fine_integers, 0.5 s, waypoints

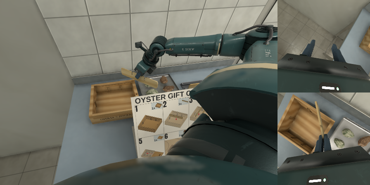R 483 -406 169, 45 12 -89, 25 -97 0, 4. L 483 218 205, 57 -10 -82, -16 -99 1, 56. Base. Head -42 46. Camera 89 -54 586, 52 -47 -72, -67 -74 0
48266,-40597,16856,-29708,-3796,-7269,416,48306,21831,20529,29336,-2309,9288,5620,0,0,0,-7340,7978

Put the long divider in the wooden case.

52791,-28937,14970,-25293,-13138,-6154,40,48316,21845,20452,29333,-2312,9283,5620,-22,11,0,-7337,7978
